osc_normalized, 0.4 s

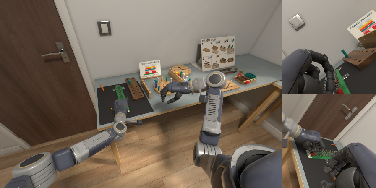R 494 -293 172, 22 27 -94, 60 72 35, 14, tips 15 32 124, 21 62 126, 3 62 125, -13 62 122, -27 64 110. L 657 -98 39, 71 -19 -68, -66 18 -73, 0, tips 20 -41 107, 23 -51 109, 6 -45 63, -10 -43 56, -22 -42 51. Base. Camera 114 -28 597, 72 -24 -65, -32 -95 0

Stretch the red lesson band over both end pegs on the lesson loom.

[0.000, 0.000, 0.000, 0.000, 0.000, 0.000, 0.70, 0.000, 0.000, 0.000, 0.000, 0.000, 0.000, 0.000, 0.000, 0.000, 0.000, 0.000, 0.000, 0.000, 0.000, 0.000, -0.014, 0.048, -0.005, 0.001, 0.000, 0.014, 1.00, -0.003, 0.021, 0.010, -0.004, -0.022, 0.010, 0.000, 0.005, 0.015, 0.001, 0.004, 0.017, 0.004, 0.000, 0.006, 0.000, 0.000, 0.000]
